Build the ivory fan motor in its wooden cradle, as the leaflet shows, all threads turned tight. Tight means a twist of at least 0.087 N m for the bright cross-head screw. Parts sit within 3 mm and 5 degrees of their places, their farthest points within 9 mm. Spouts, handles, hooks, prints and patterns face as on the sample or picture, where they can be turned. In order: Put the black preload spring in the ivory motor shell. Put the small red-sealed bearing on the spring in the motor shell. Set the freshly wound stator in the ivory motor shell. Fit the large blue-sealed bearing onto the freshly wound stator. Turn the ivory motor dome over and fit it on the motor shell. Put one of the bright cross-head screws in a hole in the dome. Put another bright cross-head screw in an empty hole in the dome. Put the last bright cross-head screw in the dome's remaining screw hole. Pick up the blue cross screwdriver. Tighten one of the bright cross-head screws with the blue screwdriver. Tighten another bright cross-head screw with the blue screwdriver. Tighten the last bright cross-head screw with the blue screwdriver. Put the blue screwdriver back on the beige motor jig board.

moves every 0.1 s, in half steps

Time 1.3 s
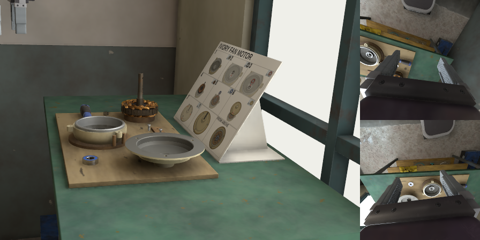C516 R398532515499600500458500591094e369411512 L385539604501600500459500591094e347424600

R497498500 L497498500
B503498499
B510492497
B520485493
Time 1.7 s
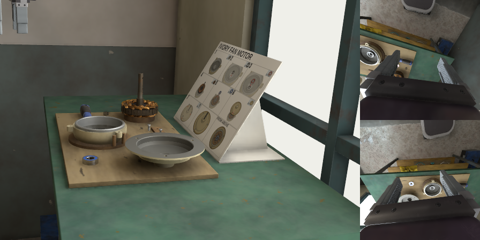C516 R400532514500600500459500591094e371411511 L388539603501600500459501591094e350424599

B529477490
B537471487
B544465484
B549462483
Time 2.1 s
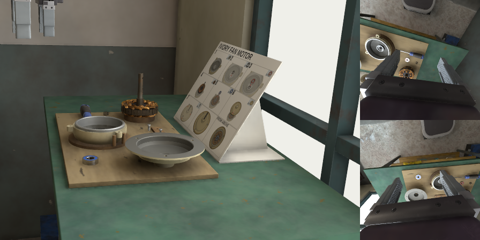C516 R420532504499600500463500593094e388411504 L412539593501600500463500593094e370424592

B551460483
B551460482
B549461482
B544465484
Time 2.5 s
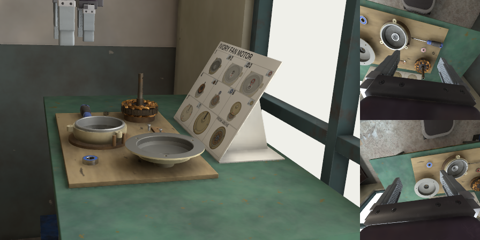C516 R445532491499600500468500595094e413411492 L441539580501600500468500595094e399424582

B539469486
B532475489
B524482492
B514490495
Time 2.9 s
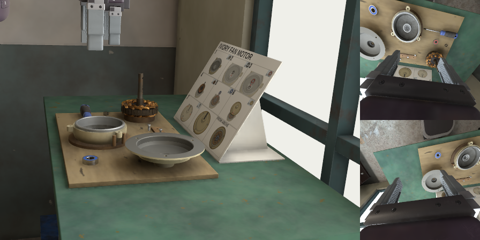C516 R459533482499600500471500596094e428411484 L458539572500600500471500596094e418424574

hold
hold
hold
hold
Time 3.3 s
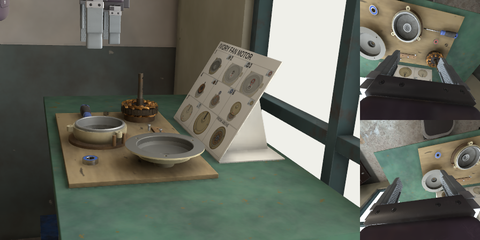C516 R458532483500600500471500596094e429411483 L457539572501600500471501596094e419424573

hold
hold
hold
hold
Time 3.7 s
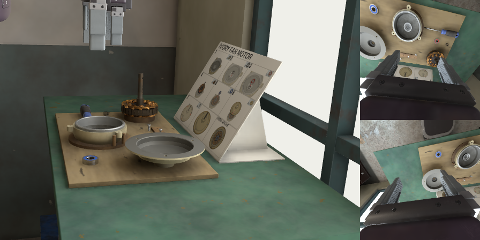C516 R459532483499600500471500596094e430411483 L458539572501600500471500596094e420424573

hold
R496500502 L496502502
R499512502e502516501 L499514502e502516501
R500530500e500532500 L500530500e500532500
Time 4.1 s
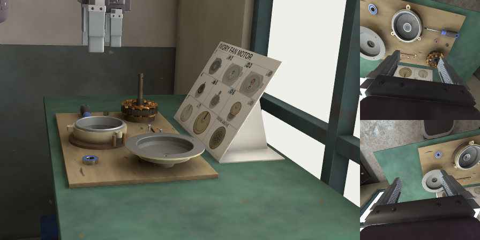C516 R459535483499600500471500596094e430412483 L458541572501600500471500596094e420425573

R500544500e503544500 L498542499e500544500
R497550500e507548501 L497548500e503548500
R496548502e506548500 L497548500e504548501
R497542500e500544500 L497542500e503544500
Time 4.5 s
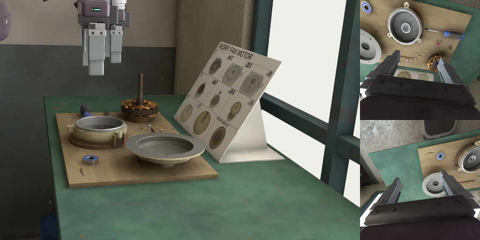C516 R459545483499600500471500596094e431422483 L458552572501600500471500596094e420435573

R497530500e492538501 L497532500e497538500
R497514500e490522499 L496516502e494524500
hold
hold
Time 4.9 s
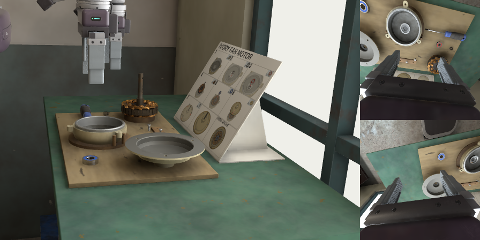C516 R459548483499600500471500596094e429427483 L458555572501600500471500596094e419440573

hold
hold
R499516507500500500460 L496508517500500500460
R500536516 L489520538500500500460
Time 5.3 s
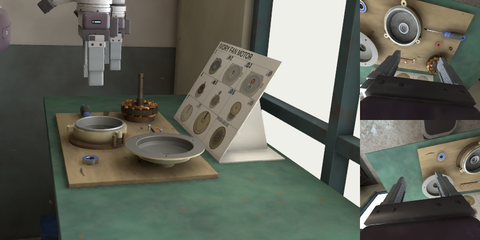C516 R459551483499600500471500596058e431428484 L457556574501600500471500596076e420440574

R500560521 L483538559500500500460
R500578524 L481552574500500500474
R501588520 L479562580
R500586516500500497500 L479566580
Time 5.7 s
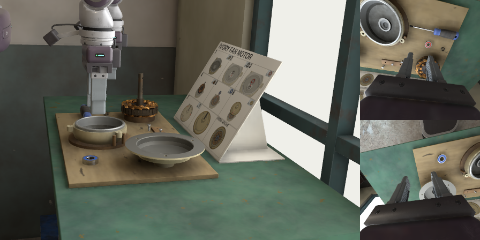C516 R460568488499600500471500596054e444439487 L454568590500600499471501596035e424447584

R499568510 L478570578
R498544506e540540508 L478570578e511534533
R497520503e521516503 L479568577500498500500e515560563
R497506500e507508501 L480566572500498500500
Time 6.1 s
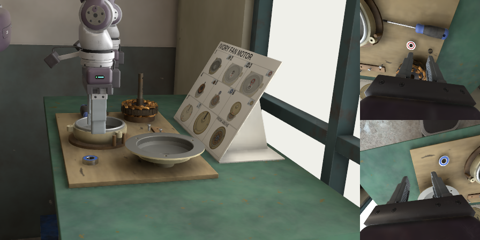C516 R460576489500600500471500596054e453449488 L450583607500600499471501596035e428459597

Re500502500 L485552558
L487534539
L494516519
hold
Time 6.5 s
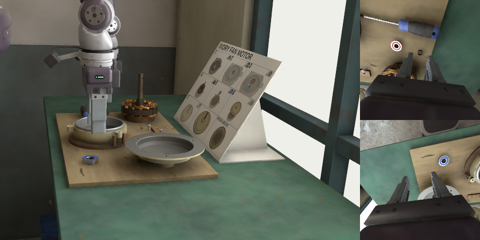C516 R460576489500600500471500596054e453449488 L448590614500600500471500596035e428467604

hold
hold
hold
hold
L497498500
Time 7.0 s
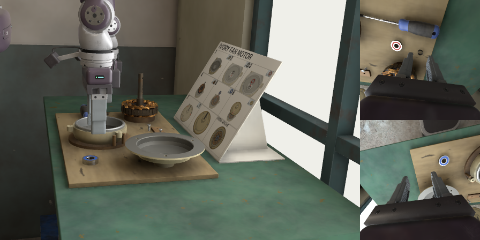C516 R460576489500600500471500596054e453449488 L448590614500600500471500596035e429467604

R496498499
hold
hold
hold
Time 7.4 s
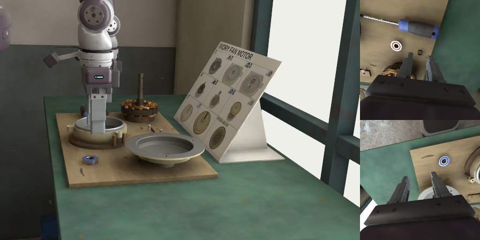C516 R459576489500600500471500596054e453449488 L448590614500600500471500596035e428467604

L499512502
L499526502
L499538502
L500540500
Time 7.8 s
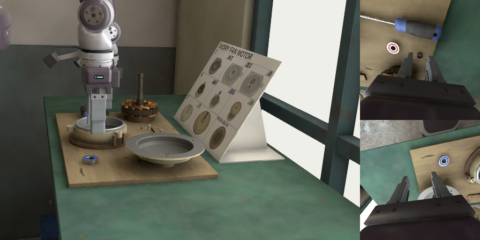C516 R459576489500600500471500596054e453449488 L448596614500600500471500596035e430472605

L500534500
L498522499
L497510500
hold
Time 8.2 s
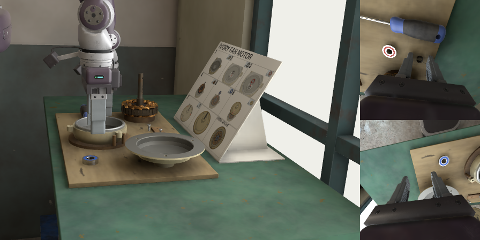C516 R459576489500600500471500596054e453449488 L449601614500600500471500596035e431477606

hold
L498498499
L498498499500500500478
hold
hold
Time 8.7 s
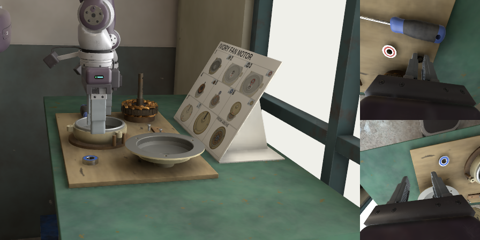C516 R459576489500600500471500596054e453449488 L449601614500600500471500596015e431477606

hold
L498496499
L500478494500500500496
L502458483
L502446454
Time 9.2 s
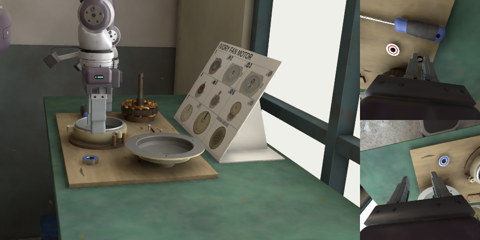C516 R459576489500600500471500596054e453449488 L449596613500600500470500596015e431472604

R498498499 L503442426
L506450407
L506462397
L506474392
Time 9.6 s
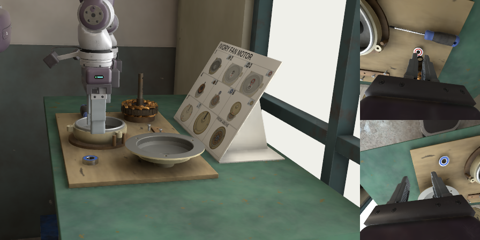C516 R459576489500600500471500596054e453449488 L450586594500600501470499596015e431462590

L507482390
L509490389
L507496387
L507502390
